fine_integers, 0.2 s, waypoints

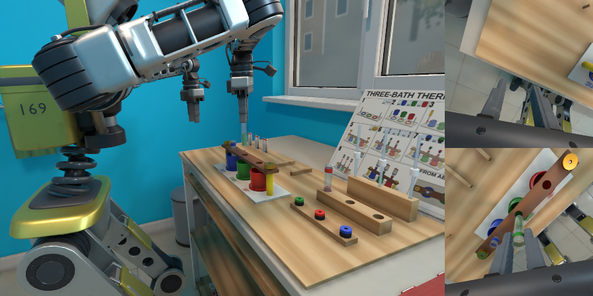R 414 52 207, 0 0 -100, -50 -86 0, 17. L 315 355 173, 0 0 -100, 30 -95 0, 36. Base. Camera 144 -662 325, 26 93 -26, 96 -28 -5
41418,5238,20657,30328,-8179,-3,1703,31456,35483,17258,-31035,-4776,24,3581,0,0,0

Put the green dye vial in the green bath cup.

41419,5239,20256,30321,-8188,-17,1110,31476,35462,17242,-31037,-4765,24,3580,-16,7,-1
